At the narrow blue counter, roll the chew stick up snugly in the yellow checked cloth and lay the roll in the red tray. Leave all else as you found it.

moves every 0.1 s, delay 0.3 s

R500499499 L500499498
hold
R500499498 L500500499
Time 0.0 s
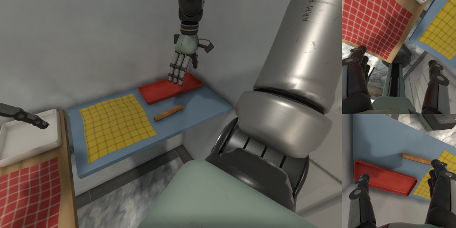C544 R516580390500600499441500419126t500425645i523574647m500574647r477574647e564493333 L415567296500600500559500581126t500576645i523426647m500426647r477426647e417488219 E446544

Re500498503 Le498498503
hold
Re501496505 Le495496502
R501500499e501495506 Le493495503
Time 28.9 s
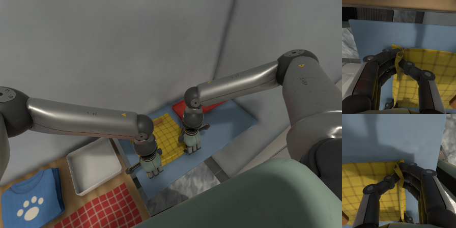C552 R522672332502600498553497415000t500495641i523507644m500511646r477507644e585565338 L481672307501600498447502585000t500506642i523495644m500489646r477495645e420559296 E477552

R517481470499500499500 L516482472499500499500
R517481470498500499500m500493498r500498500 L516482472t500494498
R518481471t500505498i500499500 L517482472499500499500t500493497m500508497e513493503
R517481471499500499500 L517482472e515490504
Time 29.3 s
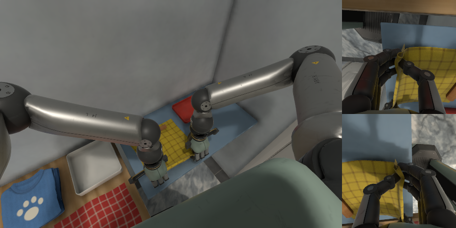C552 R528664321502600497553496415000t500495641i523506644m500512646r477506644e590562336 L488665296502600497447504585000t500506642i523496644m500489646r477496644e421557297 E477552

R515481473499500499500e507485497 L516481473499500499500i500501500m500509497r500502499e514493503
R506479487t500506498i500499500e500481500 L509481481
R494476505e495476504 L502479494499500500500
R485477520m500492497 L492479511i500501500
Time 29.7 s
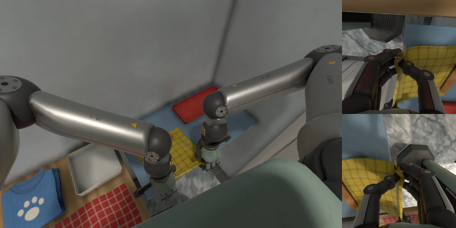C552 R536657309503600495553494415000t500495642i523505644m500512646r477505645e597559333 L495657285503600496447505585000t500505642i523496644m500489647r477496645e427554298 E477552

R480478530500500500500i500499500r500498499e488476506 L483479525
R478483534t500506497m500491497 L479482531t500493497
R477489536501500501500 L478486532501500501500
R476495536 L478492533
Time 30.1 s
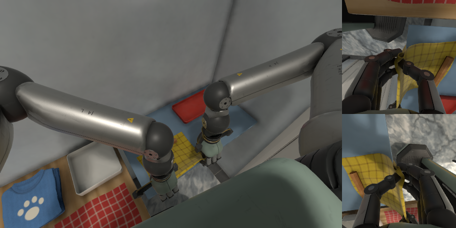C552 R533648313504600495552494415000t500496642i523504644m500512647r477505645e596550334 L494649285503600495447506585000t500505642i523497644m500489647r477497644e426549298 E477552

R476498537502500501500 L478496535502500501500
R476500537502500501500 L476499535m500510497
R476500537502500501500 L476500535502500501500
R476499537502500501500e477496508 L476500535i500501500
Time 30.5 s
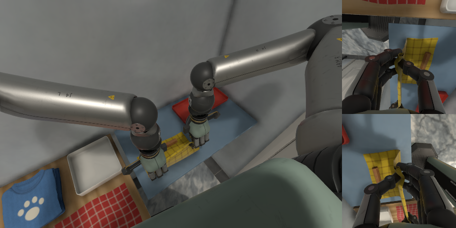C552 R523644329503600496553495415000t500496642i523504644m500512647r477505644e590545337 L485644300503600496447505585000t500505643i523498644m500489647r477497644e418543295 E477552

R476499538502500501500e475496508 L476499536502500501500
R476499537502500501500e474498507 L476499535
R476500537502500501500 L476499535501500501500t500492496e500497499
R476501537 L477499535501500501500e502496500
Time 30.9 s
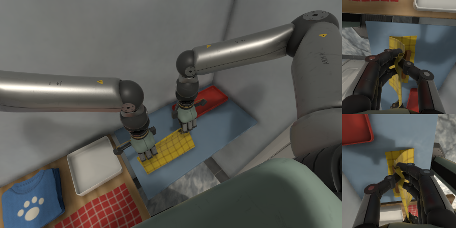C552 R513644345501600498553497415000t500496642i523504644m500512647r477505644e581544340 L476644316502600498447503585000t500506643i523498644m500489647r477497644e412542293 E477552

R477503538 L477500535
R478507536 L477503534r500502500
R478509534 L476505534501500501500
R482514528 L477507533
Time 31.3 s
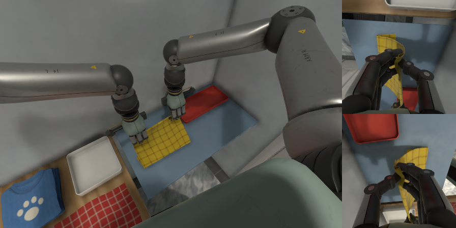C552 R503644362501600499553499415000t500495642i523504644m500512647r477505644e569543343 L466643332501600499447501585000t500506643i523498644m500489647r477497644e412539292 E477552

R487520520 L479511530r500502499
R492526513 L485517522
R496529509 L489522515
R497530506 L493526509
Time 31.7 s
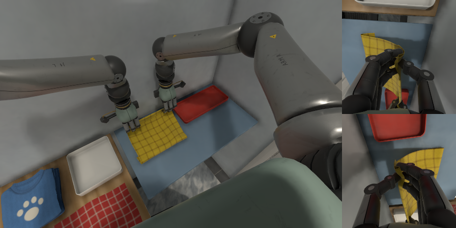C552 R494650376501600499553499415000t500495642i523504644m500512647r477505644e555546345 L456646347500600499447500585000t500506643i523498644m500489647r477497645e415541293 E477552

R496529506 L494528507
R497524505 L494529505
R499517503501500500500 L495528505
R500509500 L496523503
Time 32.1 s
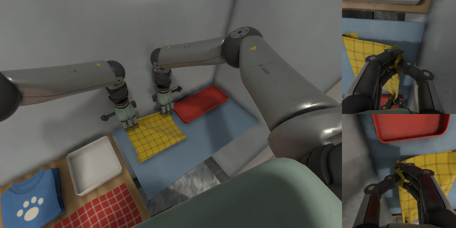C552 R491662380501600499553499415000t500495642i523504644m500512647r477505644e547554345 L452656354500600500448500585000t500506643i523498644m500489647r477497645e419548295 E477552

L498516502
Rt500502499i500503501m500494498r500501501 L499508500t500496498i500497500m500506497r500499499
Rt500493502i500508502m500500499r500507502 Lt500505501i500491502m500500499r500492501
Rt500488503i500512503m500503500r500510502 Lt500511502i500487502m500495499r500488502
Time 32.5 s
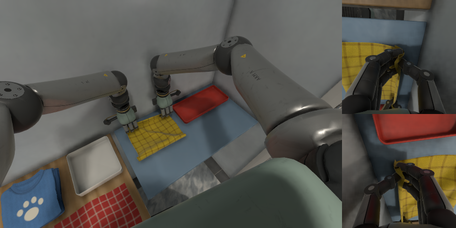C552 R490669382501600500553499415000t500496642i523504644m500512647r477505644e543560344 L450667357500600500447500585000t500506643i523498644m500489647r477497645e424557296 E477552

Rt500487503i500510502m500505500r500510502 Lt500513502i500488502m500494500r500488502
Rm500504500r500506501 L500499498m500495500r500493501
Rt500495501r500503500 Lt500505500
Rt500498500 Lt500503500
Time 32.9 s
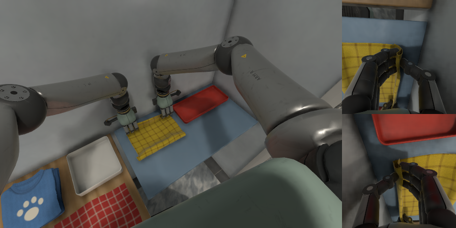C552 R491669382501600500553500415006t500489644i523512646m500513646r477512646e544560344 L450668358500600500447500585006t500511644i523489646m500488646r477489646e425559297 E477552

hold
R500499499 Lt500503501
hold
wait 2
R499492499t500498500i500502500m500502500r500502500 L499492499t500504500i500499500m500498500r500498500
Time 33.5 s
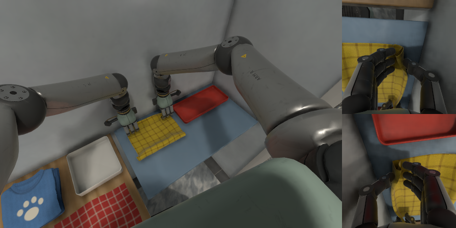C552 R491668382501600500553500415015t500483645i523516647m500516646r477516646e544560344 L450668357500600500447500585016t500517645i523484647m500484646r477484647e425559297 E477552

R499484497t500495500i500505500m500505500r500505500 L499485499t500508500i500495500m500495500r500495500
R499479492t500491500i500509500m500509500r500508500 L499479494t500513500i500492500m500492500r500491500
R500479484t500489500i500511500m500511500r500511500 L500476486t500517499i500489500m500489500r500489500e486480497
R500486471t500488500i500512500m500512500r500512500 L502481472t500519499i500488500m500488500r500488500e477480494
R500494459t500490500i500510500m500510500r500510500 L504489459t500511499i500490500m500490500r500490500
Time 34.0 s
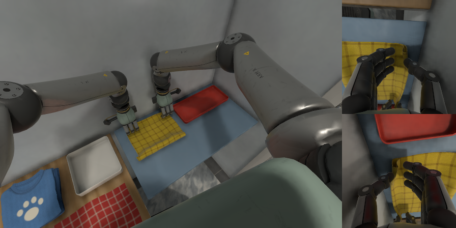C552 R490664381500600500553500415020t500480645i523518647m500518646r477519646e544558344 L450665357500600500448500585021t500520645i523482647m500481646r477482647e424557296 E477552

R501499454t500493500 L505494452500500499500t500503500
R500500453 L505495450
R499500454 L505495451t500497501
R500500454 L505495450
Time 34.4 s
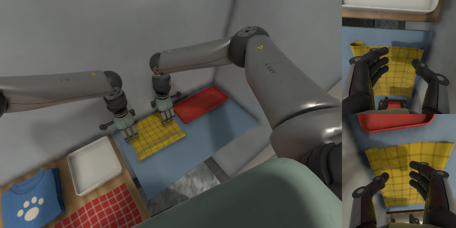C552 R491660368500600500553500415045t500468645i523531647m500531646r477531647e551554345 L451658344500600501447499585051t500537644i523469647m500469646r477469647e413549293 E477552

R500500453 L505495450t500499500e481494489
R501500455 L505495450
R501500464 L506496450
R500500473 L506496452
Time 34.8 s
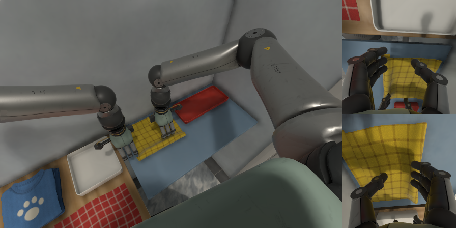C552 R491661349500600500553500415049t500466645i523533647m500533646r477533647e556555345 L454657323500600501447499585050t500535645i523467647m500467646r477467647e401547288 E477552

R500499485 L504496461
R500499495 L503497472
L502498485
hold
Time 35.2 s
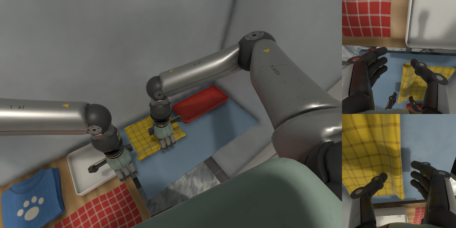C552 R491661335500600500553500415049t500466645i523533647m500533646r477533647e556557345 L456655303500600501447500585050t500535645i523467647m500467646r477467647e395546284 E477552

L500500499500500500500
hold
hold
R499505501
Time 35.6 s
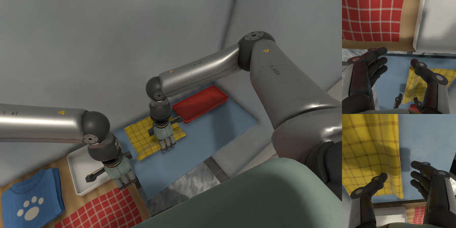C552 R491660335500600500553500415049t500466645i523533647m500533646r477533647e556557345 L456654297500600500447500585050t500535645i523467647m500467646r477467647e394546283 E477552

R498510503
R498515504
R498517503 L500499499
R499518501
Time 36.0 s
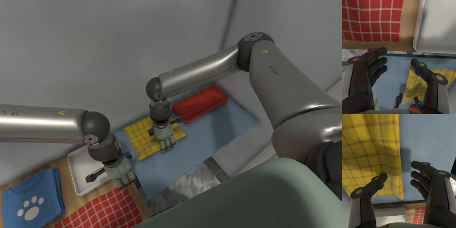C552 R491662335500600500553500415049t500466645i523533647m500533646r477533647e556558345 L456654297500600500447500585050t500535645i523467647m500467646r477467647e394546283 E477552

R500516499
R500512499
R500508499
R500504499
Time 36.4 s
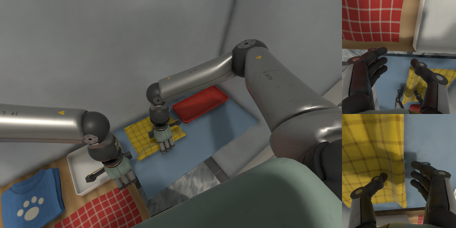C552 R490670337501600500553499415049t500466645i523533647m500533646r477533647e554562345 L456654297500600500447500585050t500535645i523467647m500467646r477467647e394546283 E477552

hold
Rt500499500
Rt500501500i500498500m500499500r500498500
Rt500505500i500495500m500495500r500495500
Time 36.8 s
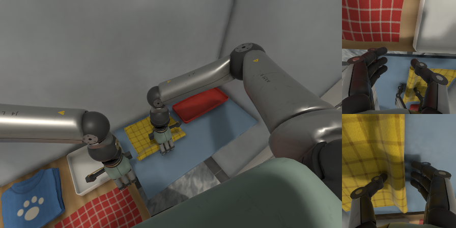C552 R490672337500600500553500415049t500466645i523533647m500533646r477533647e553564345 L456654297500600500447500585050t500535645i523467647m500467646r477467647e394546283 E477552

hold
Ri500495500m500495500r500495500
Rt500505500i500495500m500495500r500495500
Ri500495500m500495500r500495500
Rt500505500i500495500m500495500r500495500
Rt500505500i500495500m500495500r500495500
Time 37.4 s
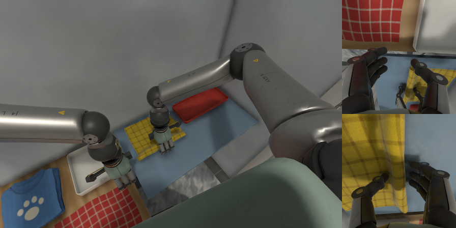C552 R490672337500600500553500415042t500469645i523530647m500529646r477529647e554564345 L456654297500600500447500585050t500535645i523467647m500467646r477467647e394546283 E477552

Ri500495500m500495500r500495500
Rt500504500i500495500m500495500r500495500
Rt500504500i500495500m500495500r500495500
Rt500504500i500495500m500495500r500495500
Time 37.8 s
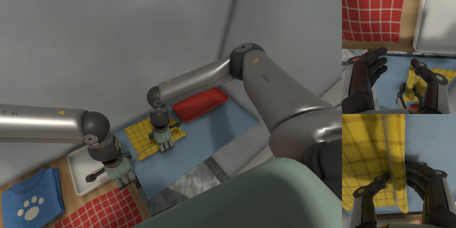C552 R490672337500600500553500415032t500473645i523526647m500523646r477523646e554564345 L456654297500600500447500585050t500535645i523467647m500467646r477467647e394546283 E477552

Rt500504500i500495500m500495500r500495500
Rt500504500i500495500m500495500r500495500
Rt500499500i500495500m500494500r500494500
Ri500495500
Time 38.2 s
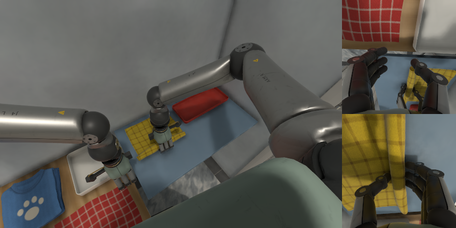C552 R490672337500600500553500415025t500476645i523521647m500519647r477518647e554564345 L456654297500600500447500585050t500535645i523467647m500467646r477467647e394546283 E477552

Ri500494500m500493500r500493500
R501503500i500494499m500493499r500493499
Ri500493499m500493499r500493499
Rt500501500i500493499m500493499r500492499
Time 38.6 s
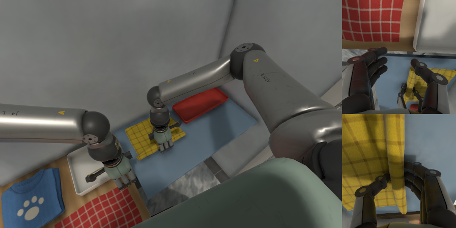C552 R490672337500600500553500415024t500474645i523517647m500516647r477516647e554564345 L456654298500600500447500585050t500535645i523467647m500467646r477467647e394546283 E477552

Rm500493499
Rt500501499i500493499m500493499r500493499
Rt500502499i500493499m500493499r500492499
Rt500502499i500493499m500493499
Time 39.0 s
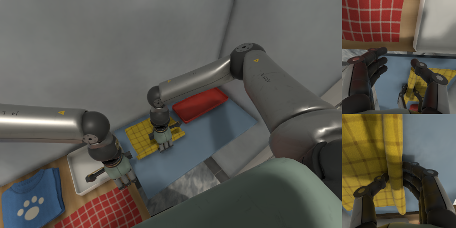C552 R490672337500600500553500415023t500471645i523513647m500512647r477512647e554564345 L456654298500600500447500585050t500535645i523467647m500467646r477467647e394546284 E477552

Rt500501499i500493499m500493499r500493499
Ri500493499m500493499r500492499
Rt500501499i500493499m500493499
Ri500498499m500498499r500498499
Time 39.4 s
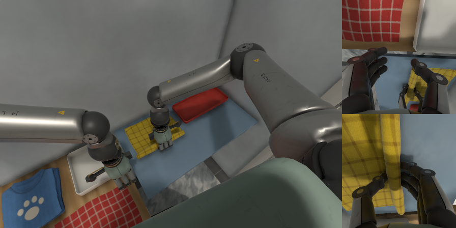C552 R490672337500600500553500415023t500468645i523509647m500509648r477508648e554564345 L456654298500600500447500585050t500535645i523467647m500467646r477467647e394546284 E477552

Rt500509499i500496498m500496498r500496498
Rt500517496i500493496m500493496r500493496
Rt500521495i500491495m500491495r500490495
Ri500491496
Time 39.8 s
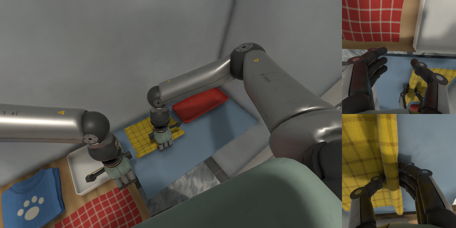C552 R490672337500600500553500415023t500464645i523505647m500505647r477504648e554564345 L456654298500600500447500585050t500535645i523467647m500467646r477467647e394546284 E477552

R501502499m500491496
R501498498r500491496
R501495499
R500489499
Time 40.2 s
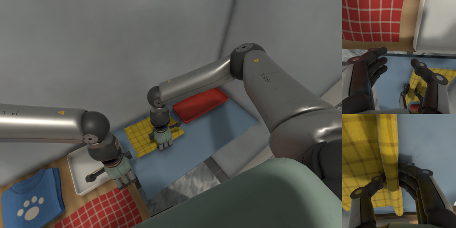C552 R490672337500600500553500415020t500466645i523504646m500504646r477504646e554564345 L456654297500600500447500585050t500535645i523467647m500467646r477467647e394546283 E477552

R500485499
R500486499e498491501
R500490499e498491501
R500494499e497497500
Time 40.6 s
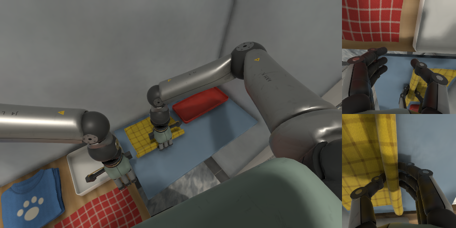C552 R490670336500600500553500415020t500466645i523504646m500504646r477504646e554563344 L456654297500600500447500585050t500535645i523467647m500467646r477467647e394546283 E477552

Re498500500
hold
hold
hold
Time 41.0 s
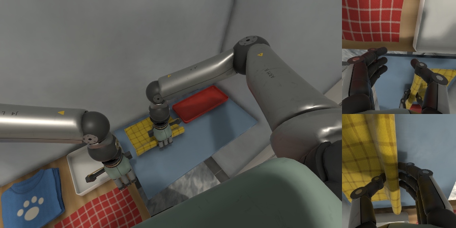C552 R490666337500600500553500415020t500466645i523504646m500504646r477504646e554560345 L456655297500600500447500585050t500535645i523467647m500467646r477467647e394546283 E477552

hold
hold
hold
hold
hold
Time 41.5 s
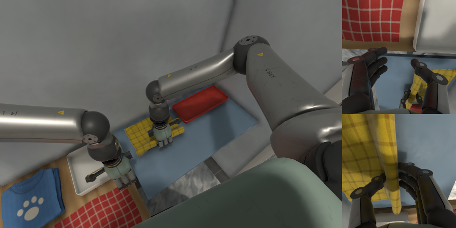C552 R490666337500600500553500415020t500466645i523504646m500504646r477504646e554560345 L456654297500600500447500585050t500535645i523467647m500467646r477467647e394546283 E477552

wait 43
R502490495
R505478490
R508466486
R509458483e508470500 Le500500500
R510454481e507461499
R510454481e506457497
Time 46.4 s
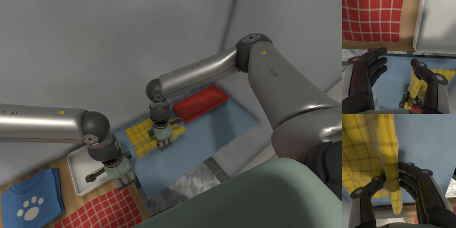C552 R491662335500600500553500415020t500466645i523504646m500504646r477504646e556557345 L456654297500600500447500585050t500535645i523467647m500467646r477467647e394546283 E477552

R510454481e508457495
R510453481e509455492
R511455481e509457489
R511457480e512464489
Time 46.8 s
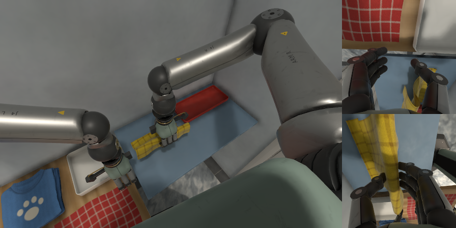C552 R495643327500600500553500415020t500466645i523504646m500504646r477504646e560542344 L456654297500600500447500585050t500535645i523467647m500467646r477467647e394546283 E477552

R511464479e511475490
R511471479
R510480483
R507488487
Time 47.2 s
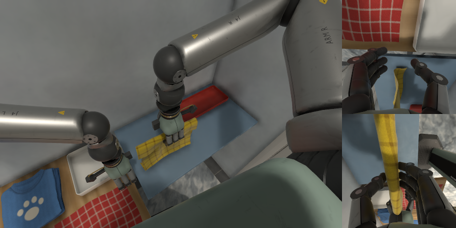C552 R500624320500600501553500415020t500466645i523504646m500504646r477504646e565524340 L456654297500600500447500585050t500535645i523467647m500467646r477467647e394546283 E477552

R504494492
hold
hold
hold
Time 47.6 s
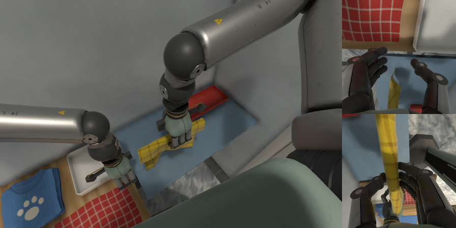C552 R505615313500600500553500415020t500466645i523504646m500504646r477504646e569519337 L456654297500600500447500585050t500535645i523467647m500467646r477467647e394546283 E477552

hold
hold
hold
hold
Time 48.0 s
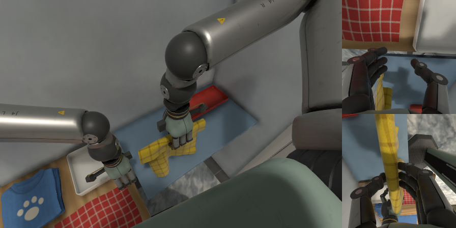C552 R505615312501600500553500415020t500466645i523504646m500504646r477504646e569518337 L456654297500600500447500585050t500535645i523467647m500467646r477467647e394546283 E477552

hold
hold
hold
hold
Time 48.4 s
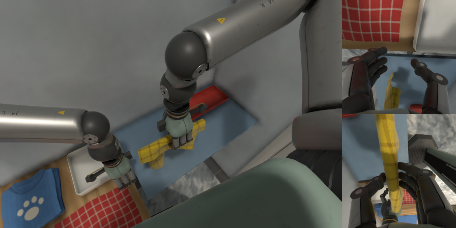C552 R505615312501600500553500415020t500466645i523504646m500504646r477504646e569518337 L456654297500600500447500585050t500535645i523467647m500467646r477467647e394546283 E477552

hold
hold
hold
R499500499
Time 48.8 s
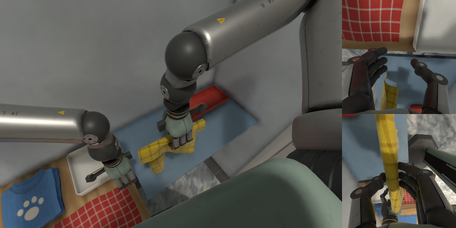C552 R505615312501600500553500415020t500466645i523504646m500504646r477504646e569518337 L456654297500600500447500585050t500535645i523467647m500467646r477467647e394546283 E477552

R498505501
R496511505
R494519509
R492525513
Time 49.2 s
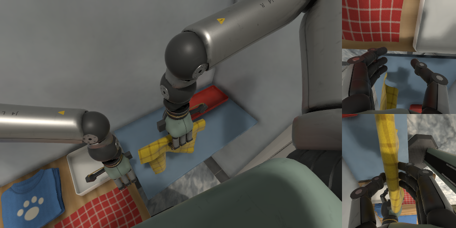C552 R505615312501600500553500415020t500466645i523504646m500504646r477504646e569518337 L456654297500600500447500585050t500535645i523467647m500467646r477467647e394546283 E477552

R489528518
R487528521
R486527523e486516506
R485527524
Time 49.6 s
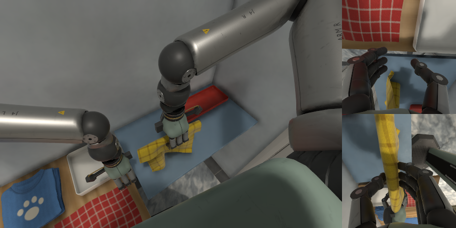C552 R502623316501600500553499415020t500466645i523504646m500504646r477504646e566524340 L456654297500600500447500585050t500535645i523467647m500467646r477467647e394546283 E477552

R485527524
R485528523
R485528524
R486527524
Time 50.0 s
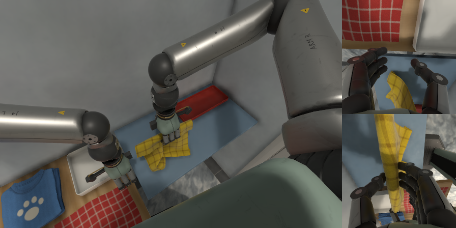C552 R496635326501600499553499415020t500466645i523504646m500504646r477504646e560532343 L456654297500600500447500585050t500535645i523467647m500467646r477467647e394546283 E477552

R486527523
R485528524
R485527524
R485527523e477516499
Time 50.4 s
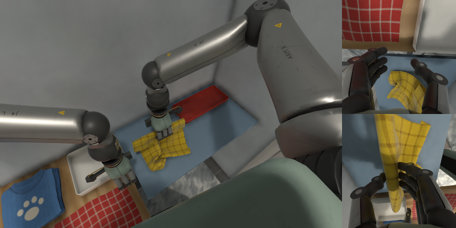C552 R490648337501600499553499415020t500466645i523504646m500504646r477504646e553540344 L456654297500600500447500585050t500535645i523467647m500467646r477467647e394546283 E477552

R486526522
R487524521
R489520518
R491516515
